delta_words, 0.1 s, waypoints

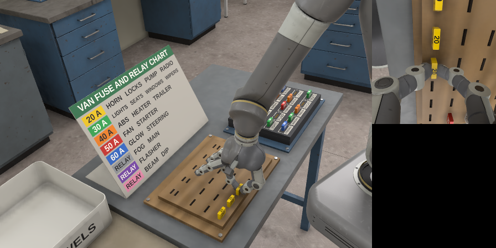R 84 771 756, -9 99 6, -82 -10 57, 2, tips 0 -14 175, 30 121 160, 0 12 177, -30 120 161. Camera 799, -5 58 81, 100 9 0

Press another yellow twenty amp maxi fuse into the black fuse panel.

R up 23 away 1 close 2t500532481i500488509m500451465r500488508
